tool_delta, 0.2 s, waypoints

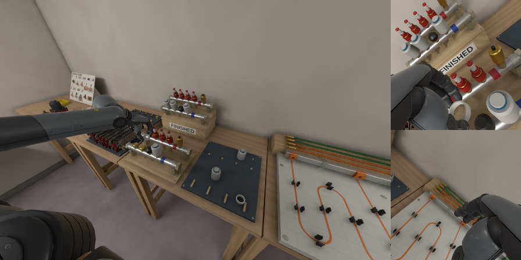R 470 170 101, 0 100 -1, 37 1 93, 96, tips 17 -13 122, 29 106 123, 6 107 125, -18 107 121. L -244 394 501, 1 100 0, -44 0 -90, 29, tips 17 -25 124, 26 -71 124, 6 -70 124, -13 -42 57. Base. Head 22 36. Camera 574, 0 58 81, 100 0 0

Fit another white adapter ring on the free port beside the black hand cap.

R500500500 L467505523500499500485t501486497i499506498m500507498r500501500
